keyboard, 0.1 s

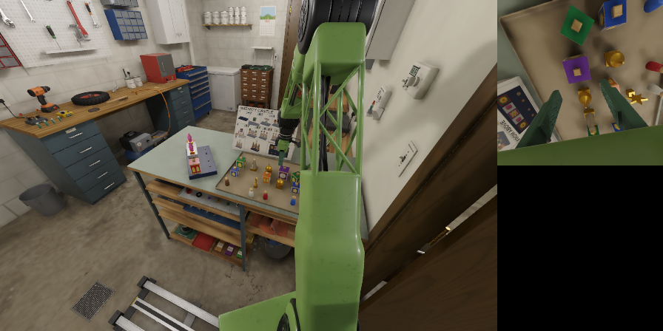R 182 573 783, 0 100 0, -35 0 -94, 68. Base. Head -14 38. Camera 691, 0 61 79, 100 0 0

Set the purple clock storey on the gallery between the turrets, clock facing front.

> d3 f9 s1
